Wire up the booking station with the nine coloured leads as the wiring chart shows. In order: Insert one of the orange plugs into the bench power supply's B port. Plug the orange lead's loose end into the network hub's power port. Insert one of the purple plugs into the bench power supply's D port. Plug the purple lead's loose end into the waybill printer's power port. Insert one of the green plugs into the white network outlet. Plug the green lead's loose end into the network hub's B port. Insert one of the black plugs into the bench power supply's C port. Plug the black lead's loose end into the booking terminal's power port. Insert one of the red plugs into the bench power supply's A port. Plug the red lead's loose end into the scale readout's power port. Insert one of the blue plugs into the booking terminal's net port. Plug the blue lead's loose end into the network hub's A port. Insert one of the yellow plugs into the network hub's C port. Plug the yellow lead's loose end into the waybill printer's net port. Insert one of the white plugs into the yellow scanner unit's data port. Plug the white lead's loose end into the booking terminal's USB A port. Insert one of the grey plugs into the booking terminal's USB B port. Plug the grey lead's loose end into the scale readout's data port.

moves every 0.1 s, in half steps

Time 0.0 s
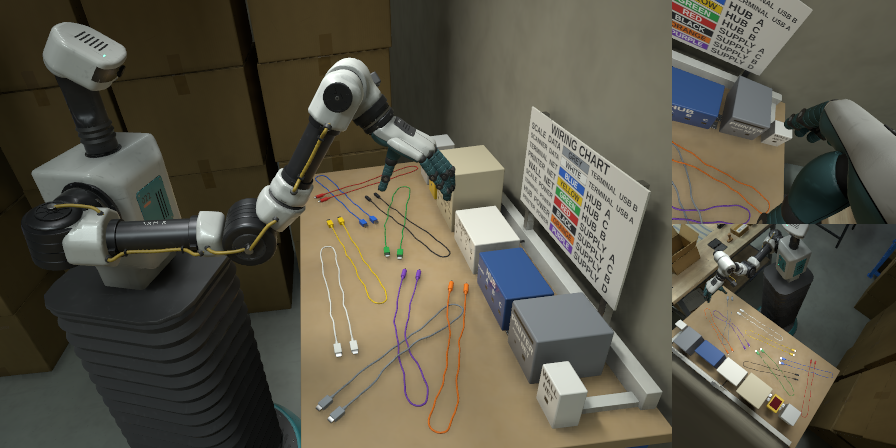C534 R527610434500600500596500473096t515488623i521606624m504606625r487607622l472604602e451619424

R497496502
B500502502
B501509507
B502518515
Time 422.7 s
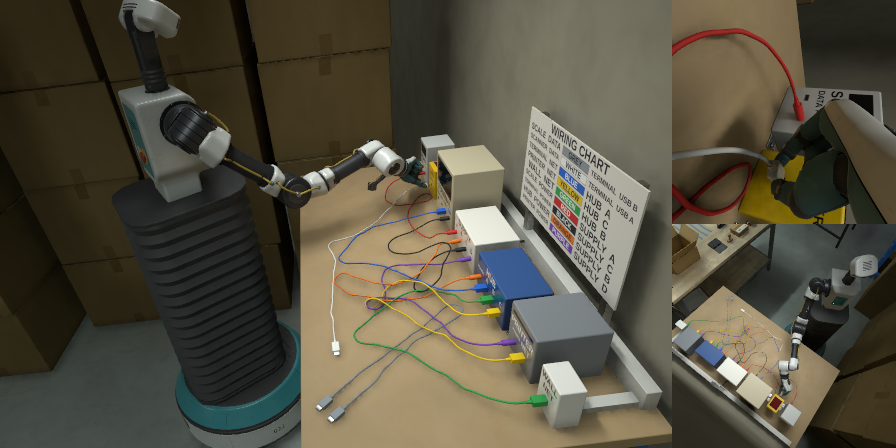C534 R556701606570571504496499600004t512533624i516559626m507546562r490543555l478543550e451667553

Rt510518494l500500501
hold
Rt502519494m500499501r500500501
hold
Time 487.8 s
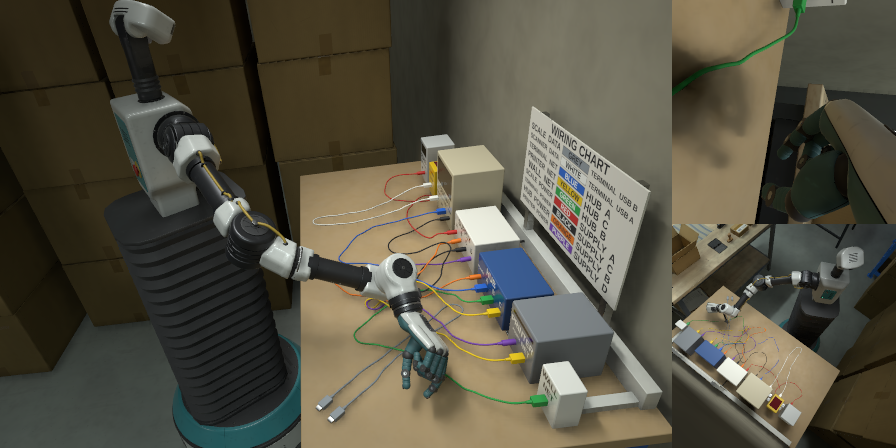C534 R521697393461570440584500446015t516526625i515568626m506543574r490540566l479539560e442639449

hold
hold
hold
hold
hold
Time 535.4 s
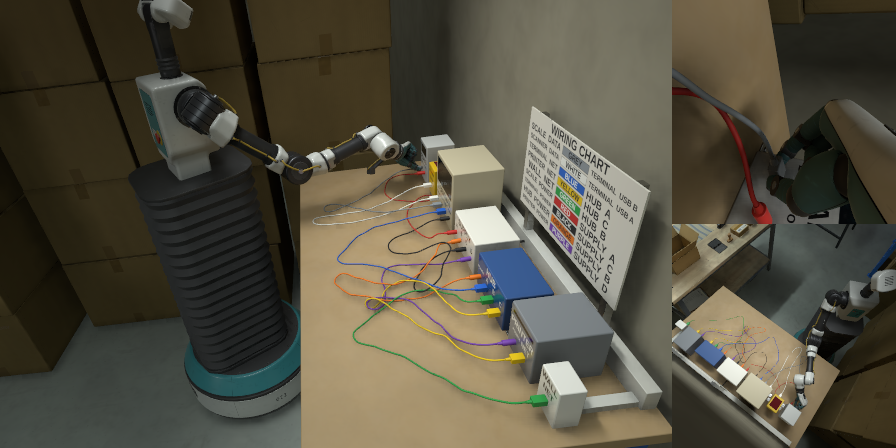C534 R557702642573568506493499600002t515535624i516560626m507545563r490543556l478542551e451666589

R506494498500494500500
R509496498
R508496501500502500500
R508494501500506497500
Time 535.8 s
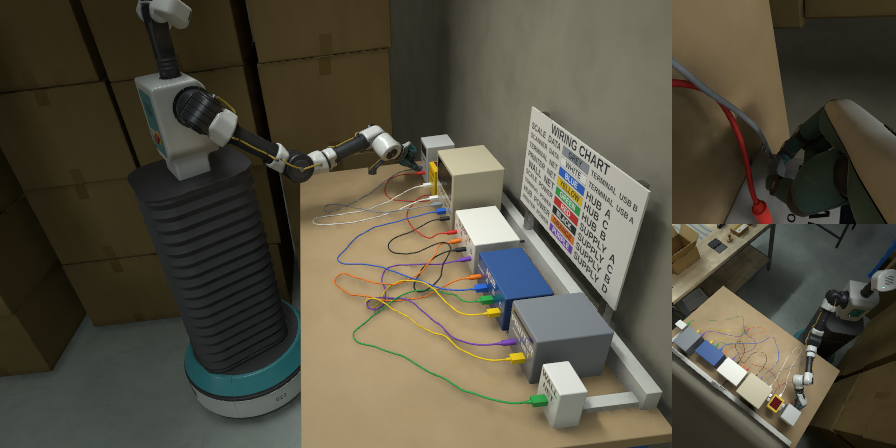C534 R557702642572569508490499600002t516535624i516560626m507545563r490543556l478542551e452664589

R508494501500502497500
R509492498500496497500
R509492495499492498500
R509494495499490498500
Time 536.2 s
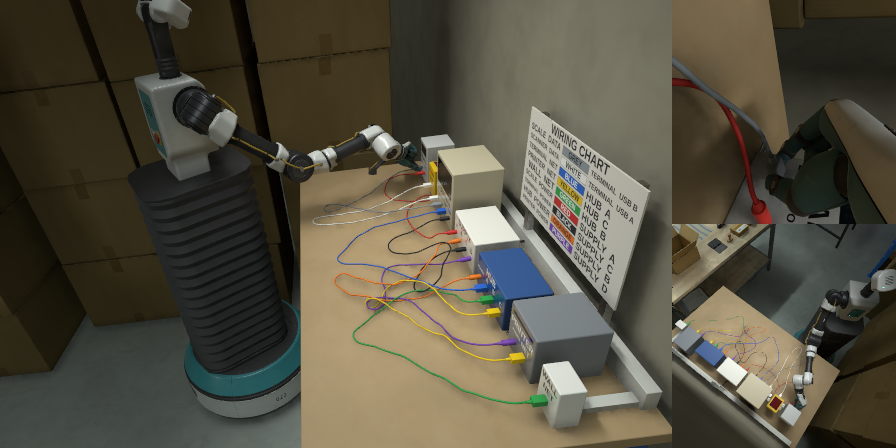C534 R558702642572568509489499599002t516535624i516560626m507545563r490543556l478542551e452664589

R510496497500496497500
R510496500500504497500
R510496503500510497500
R511494504499512498500t501535483
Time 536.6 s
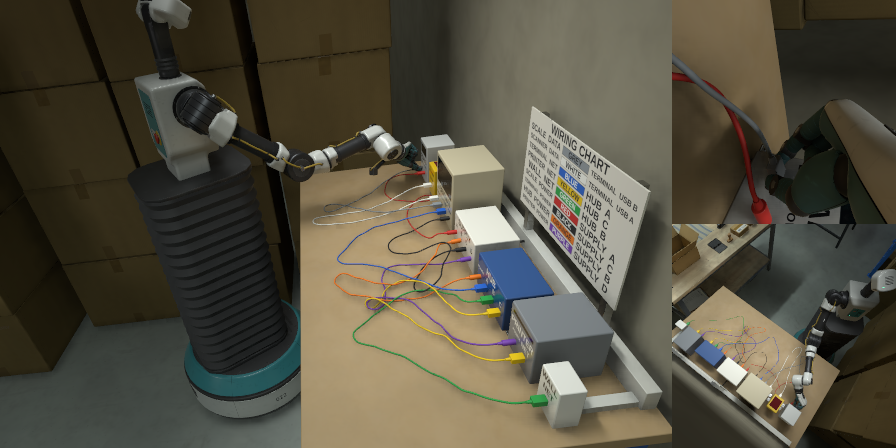C534 R558702642573568509489499599002t516535624i516560626m507545563r490543556l478542551e453664589

R508494501499506498500
R507492499500500497500
R509494498500496497500
R510494497499496498500
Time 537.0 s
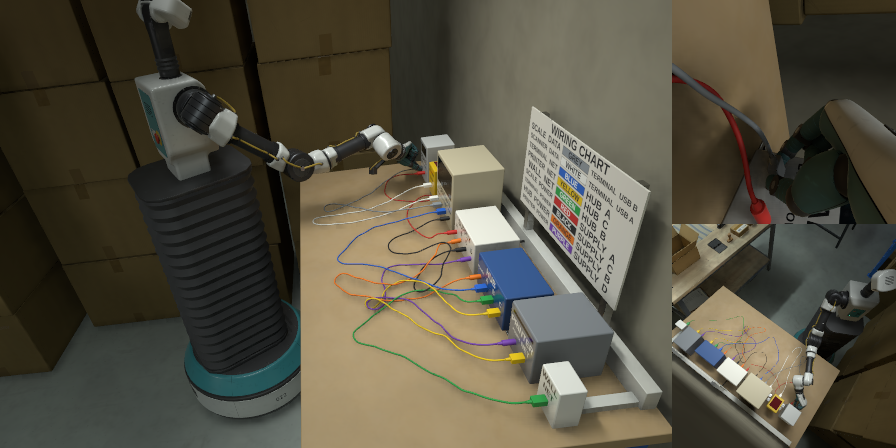C534 R558702642573568508490499600002t516535624i516560626m507545563r490543556l478542551e453664589

R512494498
R514496499
hold
R512496498
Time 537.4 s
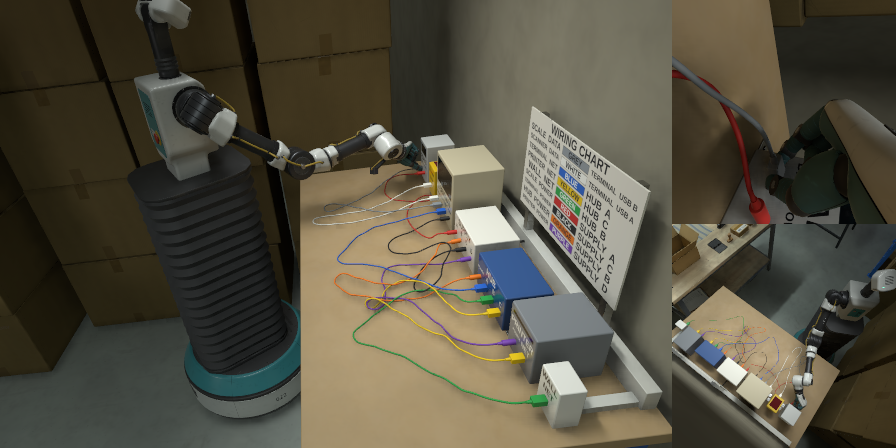C534 R559702642572569508489499599002t516535624i516560626m507545563r490543556l478542551e454662590

R502496499t504535483i507463479
R493496498500502497500
R492496499
hold
